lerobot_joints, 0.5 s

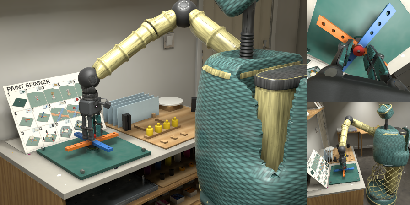R joints 122 -6 60 95 124 59 57, 604 277 94, 0 0 -100, -44 90 0, 41. Torso joints 614. Base. Camera -879 1062 731, 77 -57 -29, -60 -80 -1
{"j1.pos": 121.6, "j2.pos": -6.0, "j3.pos": 60.0, "j4.pos": 94.8, "j5.pos": 124.0, "j6.pos": 59.2, "j7.pos": 56.6, "grip.pos": 37, "t1.pos": 613.9, "forward.pos": 0.0, "left.pos": 0.0, "turn_left.pos": 0.0}

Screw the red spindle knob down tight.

{"j1.pos": 114.7, "j2.pos": -2.5, "j3.pos": 67.4, "j4.pos": 94.8, "j5.pos": 114.6, "j6.pos": 66.8, "j7.pos": 2.0, "grip.pos": 37, "t1.pos": 612.4, "forward.pos": 0.0, "left.pos": 0.0, "turn_left.pos": 0.0}
